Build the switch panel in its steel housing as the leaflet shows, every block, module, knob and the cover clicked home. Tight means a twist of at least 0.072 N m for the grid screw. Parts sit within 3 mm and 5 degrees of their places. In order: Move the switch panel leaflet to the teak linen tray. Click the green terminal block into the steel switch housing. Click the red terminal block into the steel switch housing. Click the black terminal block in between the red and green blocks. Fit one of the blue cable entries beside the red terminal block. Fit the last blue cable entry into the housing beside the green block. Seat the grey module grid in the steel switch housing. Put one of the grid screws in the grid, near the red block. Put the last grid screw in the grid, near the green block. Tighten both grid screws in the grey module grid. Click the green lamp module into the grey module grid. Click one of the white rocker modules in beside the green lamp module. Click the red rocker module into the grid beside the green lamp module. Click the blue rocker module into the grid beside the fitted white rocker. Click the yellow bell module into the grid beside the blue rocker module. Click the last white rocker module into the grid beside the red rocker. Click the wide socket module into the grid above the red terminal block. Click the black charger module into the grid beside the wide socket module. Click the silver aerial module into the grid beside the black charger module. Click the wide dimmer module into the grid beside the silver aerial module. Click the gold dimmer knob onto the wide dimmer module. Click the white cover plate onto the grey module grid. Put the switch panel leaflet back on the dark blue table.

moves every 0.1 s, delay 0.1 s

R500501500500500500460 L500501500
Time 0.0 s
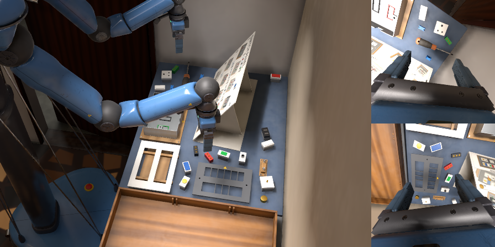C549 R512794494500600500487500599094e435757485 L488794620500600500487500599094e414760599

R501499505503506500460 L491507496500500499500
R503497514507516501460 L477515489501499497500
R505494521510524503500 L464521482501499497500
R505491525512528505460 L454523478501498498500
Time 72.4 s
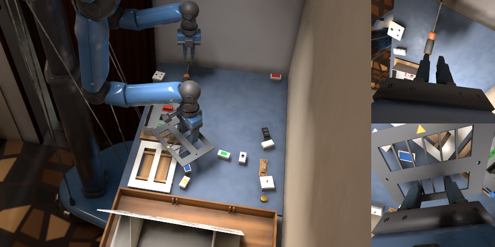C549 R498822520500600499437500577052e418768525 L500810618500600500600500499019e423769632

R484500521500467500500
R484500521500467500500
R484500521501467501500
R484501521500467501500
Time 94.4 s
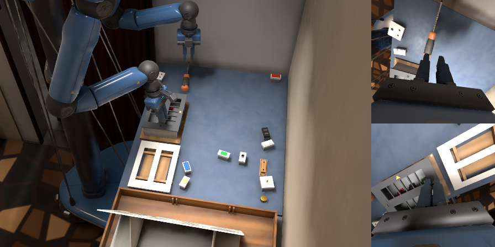C549 R473820539519598491456500410008e396758501 L500809618500600500600500499019e423769632

R496514503
R499507501500500500500
hold
hold
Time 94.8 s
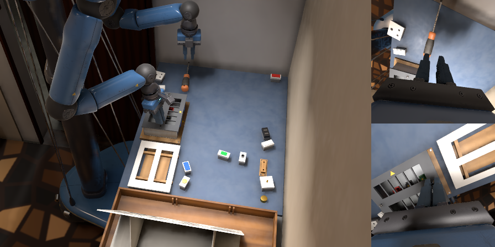C549 R472824540519598491457500410008e397757498 L500810618500600500600500499019e423769632

hold
hold
hold
R500503500
R500504500
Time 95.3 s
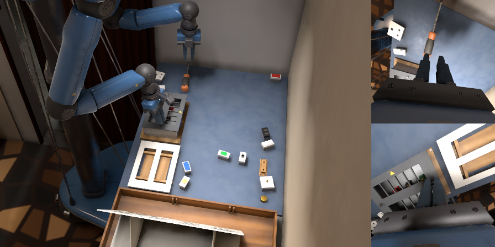C549 R471824540519598491457500410008e397757497 L500810618500600500600500499019e423769632

R500504501
R500505501
R500505500
R500505500
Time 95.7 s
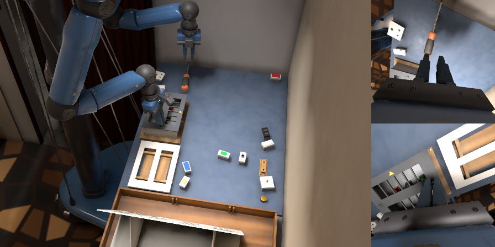C549 R471825540519598491457500410008e397757497 L500810618500600500600500499019e423769632

R500506500
R500506500
R500505500
R500505500
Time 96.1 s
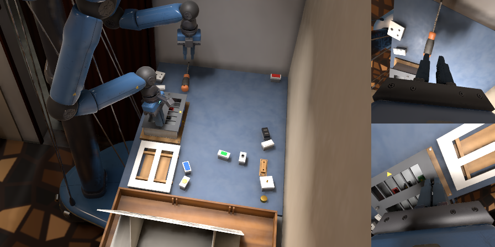C549 R472827540519598491457500410008e397757498 L500810618500600500600500499019e423769632

R500507500
R500501500
hold
hold
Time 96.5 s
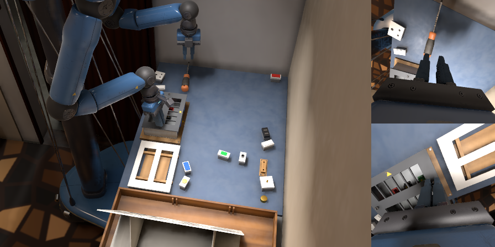C549 R471827540519598491457500410008e397757498 L500810618500600500600500499019e423769632

hold
hold
hold
R500502500
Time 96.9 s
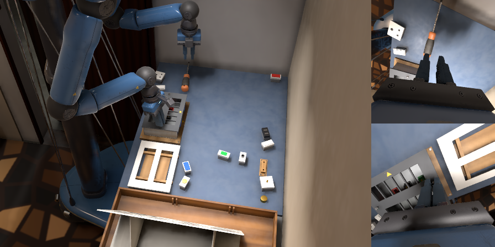C549 R472827540519598491457500410008e397757498 L500810618500600500600500499019e423769632

R500503500
R500504500
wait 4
R501504499
R500504499
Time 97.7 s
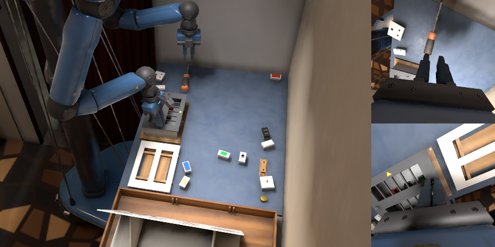C549 R471827540519598491457500410008e398757498 L500810618500600500600500499019e423769632

R499504500
hold
hold
R499504501
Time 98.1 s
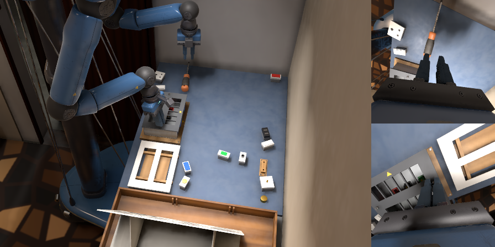C549 R472827540519598491457500410008e398757497 L500810618500600500600500499019e423769632

hold
R500504501
R501504501
R502504500
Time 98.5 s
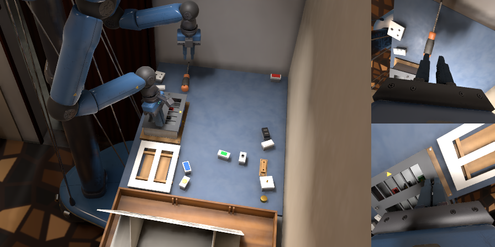C549 R471827540519598491457500410008e398757497 L500810618500600500600500499019e423769632

R501504499
R502504499
hold
R501504498
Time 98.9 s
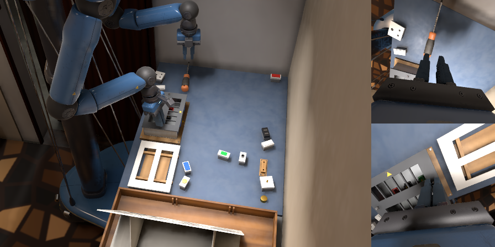C549 R472827540519598491457500410008e397757498 L500810618500600500600500499019e423769632

R500504497
R499504497
R498504498
R498504498
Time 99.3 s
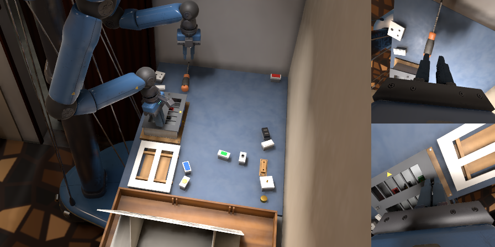C549 R472827540519598492457501410008e397757498 L500810618500600500600500499019e423769632

R497504498
R496504499
R496504500
R499503500
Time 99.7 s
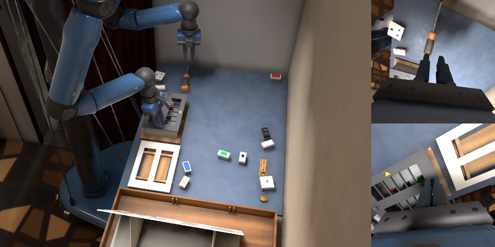C549 R471828539519598491457501410008e397757497 L500810618500600500600500499019e423769632

hold
R499503500500500500500
R500504500
R500505500
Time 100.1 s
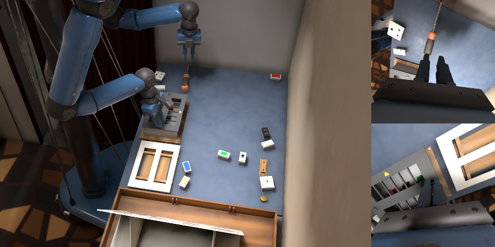C549 R471829539519598491457500410008e397757497 L500810618500600500600500499019e423769632

R500505500500500500500
R499504499
R500505500500500500500
R500506500500500499500
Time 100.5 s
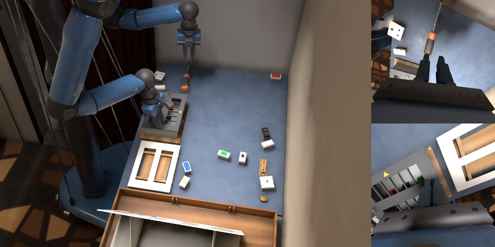C549 R471829540520598491457501410008e397757497 L500810618500600500600500499019e423769632

hold
hold
R500505499
R500505499500500501500
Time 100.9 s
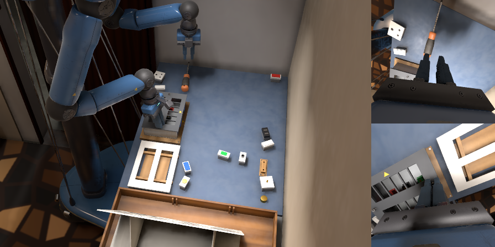C549 R471829540521597491457501410008e397757497 L500810618500600500600500499019e423769632

R500504499
R500501500
hold
hold
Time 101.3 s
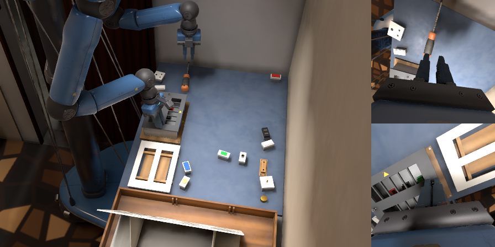C549 R471829540520598491457501410008e397757497 L500810618500600500600500499019e423769632

hold
hold
R500501500500500500510
R500501500500500500507
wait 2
